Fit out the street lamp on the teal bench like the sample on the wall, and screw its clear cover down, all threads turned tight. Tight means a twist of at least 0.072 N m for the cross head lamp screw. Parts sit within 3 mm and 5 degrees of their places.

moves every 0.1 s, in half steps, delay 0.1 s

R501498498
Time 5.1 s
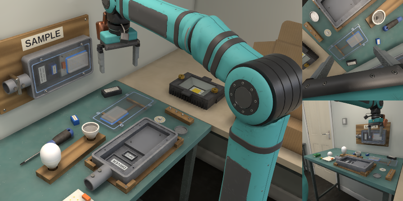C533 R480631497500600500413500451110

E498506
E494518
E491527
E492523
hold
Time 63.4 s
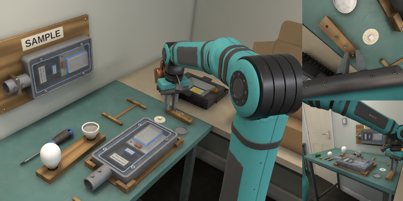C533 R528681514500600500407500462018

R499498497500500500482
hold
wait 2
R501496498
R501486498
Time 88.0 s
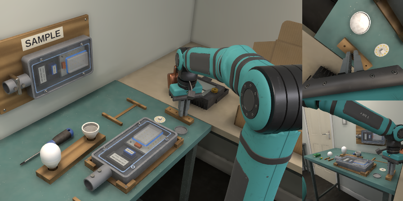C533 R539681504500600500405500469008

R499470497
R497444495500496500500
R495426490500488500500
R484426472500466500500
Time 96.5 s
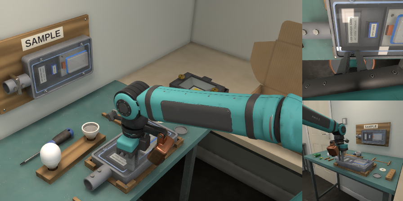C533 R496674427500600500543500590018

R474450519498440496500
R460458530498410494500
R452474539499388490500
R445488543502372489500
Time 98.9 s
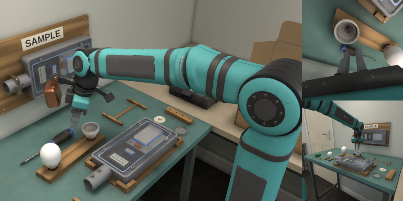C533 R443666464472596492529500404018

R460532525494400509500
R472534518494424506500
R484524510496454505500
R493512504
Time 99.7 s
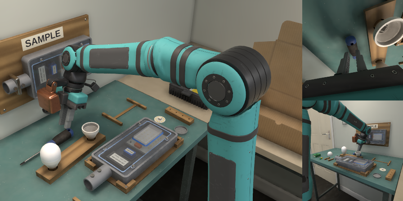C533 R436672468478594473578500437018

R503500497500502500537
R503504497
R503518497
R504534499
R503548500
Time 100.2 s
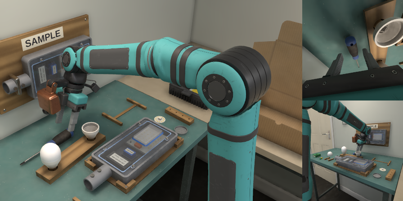C533 R436673468478594474577500437055

R503552500
R502548499
R502538499
R502522499
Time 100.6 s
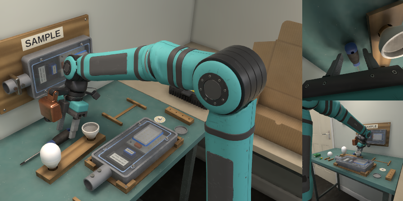C533 R436682468478594473577500437055

hold
hold
hold
hold
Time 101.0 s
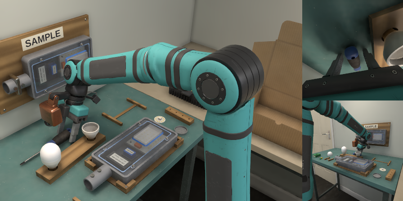C533 R436685468478594474577500437055

R502498499500500500460
R502498499500500500460
R502498499500500500460
R502498499500500500490
R503486500505500496490
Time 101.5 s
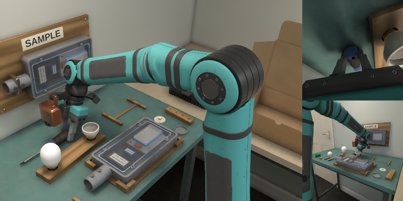C533 R436685468478594473577500437032

R503468500509500492490
R504440502522500482500
R507412505536500471500
R510392510548500461500
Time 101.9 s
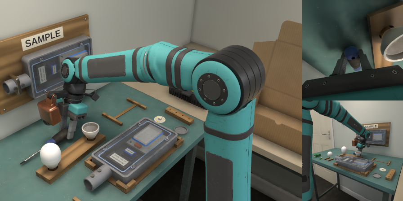C533 R436680468484597480577500437032

R513382513557500453500
R514382514561500451500
R515384516565500450500
R511392514565500450500
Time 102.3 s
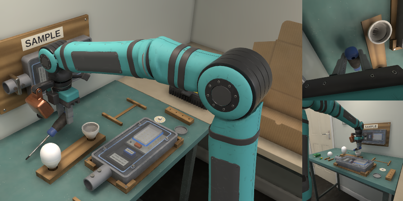C533 R438665470505600505578499437032

R506402508565500450500
R499416498564500448500
R491428486565502447500
R481442474564500448500
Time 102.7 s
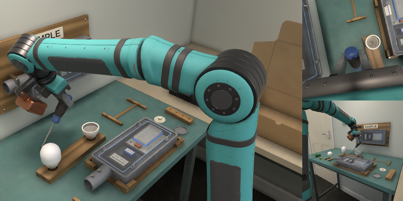C533 R439649472531587538578500437032

R470456460562500450500
R465470454554500456500
R466480455543500465500
R475492466530500476500
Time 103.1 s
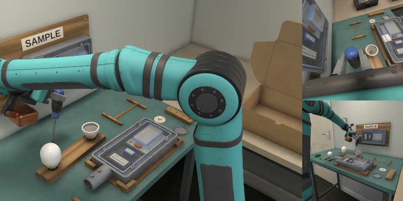C533 R435642467551559563578500437032

R486504480
R497510490
hold
R503504500
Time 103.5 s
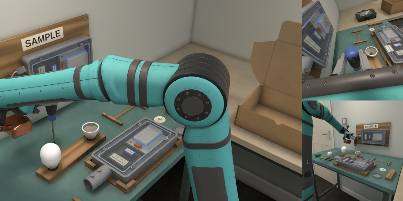C533 R432642462557544569578500437032

R503500500
hold
hold
R503500500501500502508
hold
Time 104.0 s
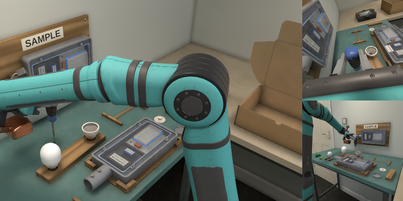C533 R432643462557544569578500437032

R502502499497500505500
R502504499489500509500
R500506497480500516500
R501508494470500524500
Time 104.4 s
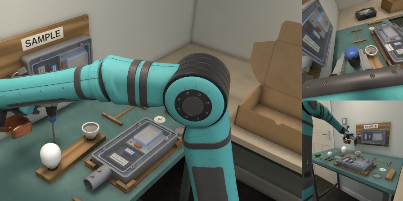C533 R431643462555549568578500437033

R501508494464500529500
R499508493460500533500
R498508494458500534500
R499506493457500535500
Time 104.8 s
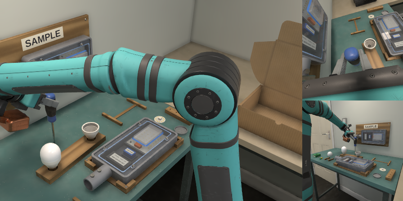C533 R431644462547567558578500437033

R499504493457500535500
R499502493457500535500
R498502491458500534508
R498502491458500534500
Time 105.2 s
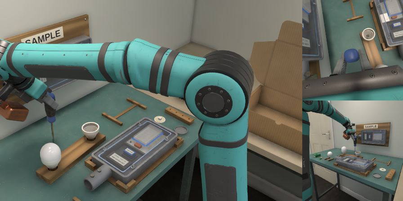C533 R431645461531588537577499437032

R498502491459500536500
R499500493459500536500
R499500493459500536500
R499498493461500532500
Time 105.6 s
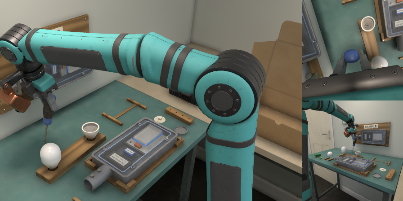C533 R430646459513598516578500437032

R498498494469500525500
R499498496477500519500
hold
hold
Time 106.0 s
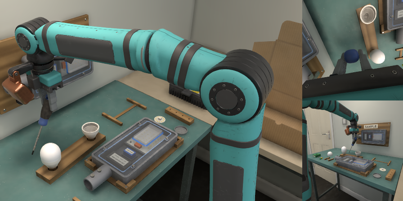C533 R429646459501600501578500437032

hold
hold
R503496500
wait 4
R504498499
hold
hold
R503496500
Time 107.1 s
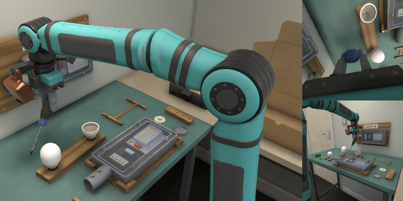C533 R430647459501600500578500437032

R503496500
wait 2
R503494500506500495500
R504492502514500489500
R505488503528500477500
R507486502539500468500
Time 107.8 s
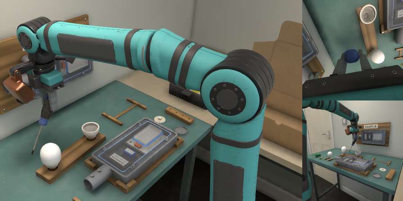C533 R430646459504600504577500437032

R508484504547500462500
R507486505551500461500
R507488505551500461500
R505490503546500465500
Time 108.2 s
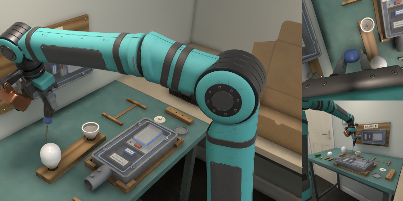C533 R431645460523593528577500437032

R504496502534500472500
R504504502522500482500
R504508502
R504506499505500496500
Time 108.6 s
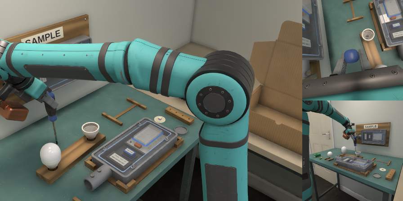C533 R431644460536583544577500437032

R503504500
hold
R503502500
hold
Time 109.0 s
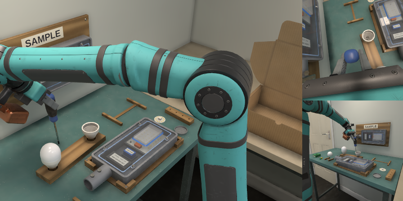C533 R431645460537581546578500437032

hold
R503504500495500504500
R503504500491500508500
R504506502481500515500
R504508502472500523500
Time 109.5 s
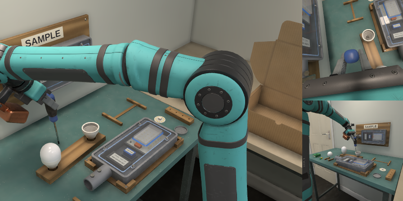C533 R431645460536582544578500437032

R507510502466500528500
R506512501461500532500
R506512501460500533500
R504510502458500534500
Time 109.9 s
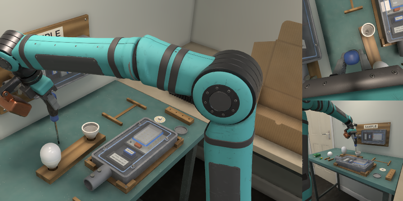C533 R432646461523593529578500437032

R504510502458500534500
R504508502461500532500
R503508500469500525500
R503506500477500519500
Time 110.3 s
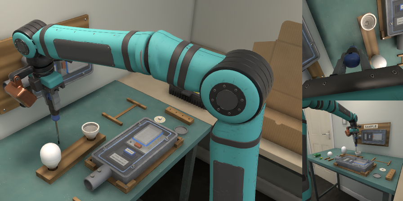C533 R432647461507599509578500437032

R502506499485500513500
hold
hold
hold
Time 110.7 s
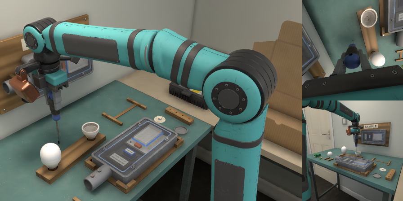C533 R432648461500600501577500437032

hold
R502504499500500500490
hold
hold
hold
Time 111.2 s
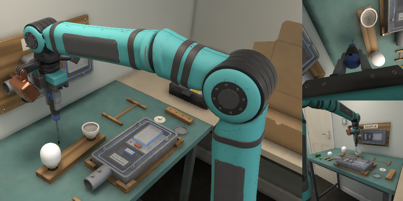C533 R432648461500600501577500437031

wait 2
R502492499
R503474497
R507442499
R517410502498496501500
R547394510498486501500
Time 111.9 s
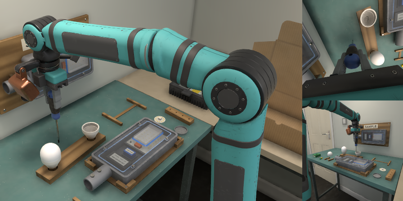C533 R432645461501600500577500437031

R580394520498476501500
R619414529500466500500
R646440535500458500500
R662468540502456499500
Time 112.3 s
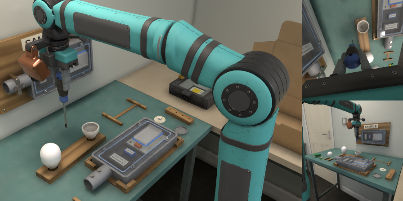C533 R442629464500600500584500445031

R670484543502454499500
R672494542502456499500
R674498542502456499500
R669504541499460498500
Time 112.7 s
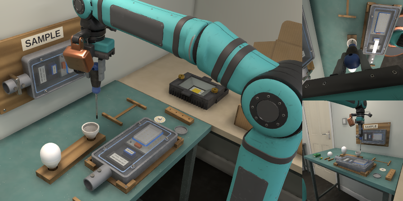C533 R471626471499600500595501470031

R660512538499462498500
R630522531500470498500
R597528522502478498500
R558524513
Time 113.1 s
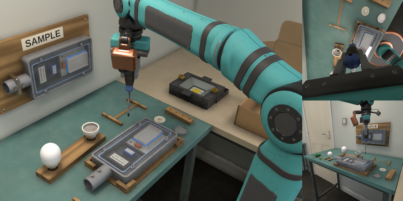C533 R492627477499600499599501488031

hold
hold
hold
hold
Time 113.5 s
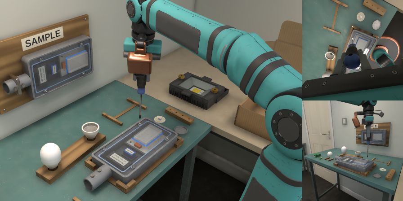C533 R499630479500600500600500493031

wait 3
R500498498
hold
hold
R500498498500510500500
R502500498500520500500
R502508498500522500500
R502516498500518500500
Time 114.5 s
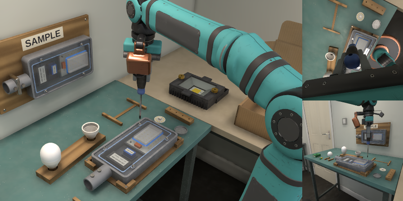C533 R499631479500600500599500487031

R502522498
R502524498
R502520498
R502516498500506500500
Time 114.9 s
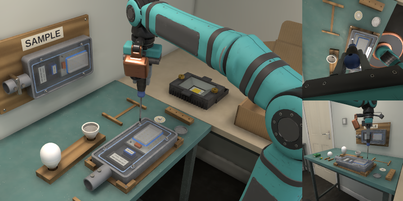C533 R499634478500600500598500481031

R502508498500524500500
R502502498500550500500
R502502498500586500500
R501502498500616500500
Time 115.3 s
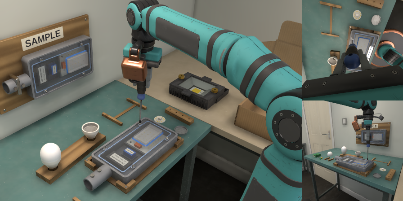C533 R499636478500600500596500471031

R501502497500636500500
R501502497500646500500
R501502499500648500500
R501502498500650500500
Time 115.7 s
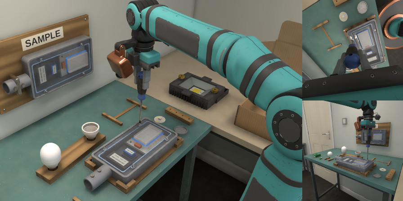C533 R499636478500600500549500413031

R502502496500650500500
R501502496500650500500
R500502496500650500500
R502502498500650500500
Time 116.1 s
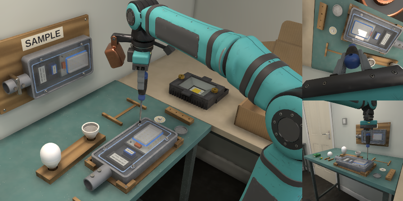C533 R499636478500600500470500405031

R501502497500652500500
R501502497500652500500
R500502497500650500500
R499502497500650500500
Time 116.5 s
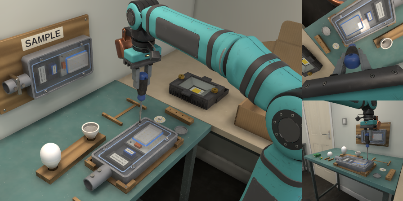C533 R499636478500600500410500457031

R499502497500650500500
R498502498500652500500
R500502498500652500500
R500502500500650500500
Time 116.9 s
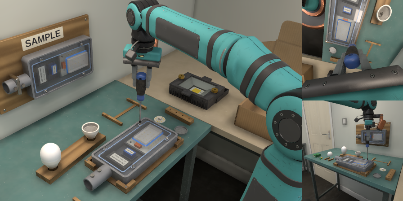C533 R499636478500600500403500526031

R500502500500650500500
R500502500500650500500
R500502500500650500500
R500502500500650500500
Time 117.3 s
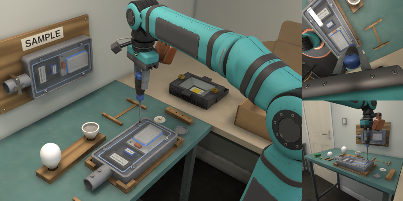C533 R499636478500600500453500588031

R502502501500650500500
R502502500500652500500
R502500500500646500500
R502498499500596500500
